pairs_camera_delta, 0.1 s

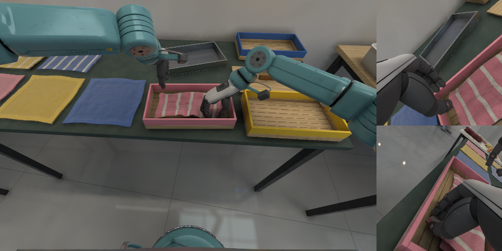R 90 -30 558, 0 69 72, -100 -3 3, 13, tips 15 32 124, 21 59 126, 4 60 125. L -80 -147 520, 0 58 82, -1 82 -58, 26, tips 15 -26 124, 21 -67 125, 4 -67 125. Base. Head 0 55. Camera 469, 0 -57 -82

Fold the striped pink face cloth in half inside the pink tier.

R: position x=+1 y=+1 z=+2 rotation rx=-0.1 ry=+0.1 rz=+0.0 grip=-8 thumb thumb_x=+0 thumb_y=+4 thumb_z=+0 index index_x=+0 index_y=-6 index_z=+0 middle middle_x=+0 middle_y=-5 middle_z=+0 | L: position x=+0 y=+0 z=+0 grip=+1 thumb thumb_x=+0 thumb_y=+1 thumb_z=+0 index index_x=+0 index_y=-1 index_z=+0 middle middle_x=+0 middle_y=+0 middle_z=+0
